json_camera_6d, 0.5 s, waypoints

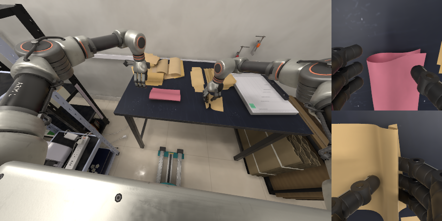R 295 -77 748, -1 62 79, -99 -13 9, 16, tips 0 -18 144, 23 15 146, 0 16 146, -23 16 146. L -139 -181 699, 0 62 79, 20 -77 60, 60, tips 0 40 145, 23 -38 147, 0 -38 147, -23 -37 146. Camera 1320, 0 -62 -79
{"right": {"position": [0.295, -0.077, 0.748], "rotation": [-0.158, 0.776, -0.611, -0.987, -0.128, 0.094], "gripper": 0.016, "thumb": [0.000, -0.018, 0.144], "index": [0.023, 0.015, 0.146], "middle": [0.000, 0.016, 0.146], "ring": [-0.023, 0.016, 0.146]}, "left": {"position": [-0.139, -0.181, 0.699], "rotation": [-0.979, -0.160, 0.126, 0.204, -0.771, 0.603], "gripper": 0.060, "thumb": [0.000, 0.040, 0.145], "index": [0.023, -0.038, 0.147], "middle": [0.000, -0.038, 0.147], "ring": [-0.023, -0.037, 0.146]}}

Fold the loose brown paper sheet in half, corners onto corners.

{"right": {"position": [0.296, -0.077, 0.748], "rotation": [-0.159, 0.776, -0.611, -0.987, -0.128, 0.094], "gripper": 0.034, "thumb": [0.000, -0.031, 0.146], "index": [0.023, 0.029, 0.148], "middle": [0.000, 0.029, 0.148], "ring": [-0.023, 0.030, 0.148]}, "left": {"position": [-0.139, -0.181, 0.699], "rotation": [-0.979, -0.160, 0.126, 0.204, -0.771, 0.603], "gripper": 0.060, "thumb": [0.000, 0.040, 0.145], "index": [0.023, -0.038, 0.147], "middle": [0.000, -0.038, 0.147], "ring": [-0.023, -0.038, 0.147]}}
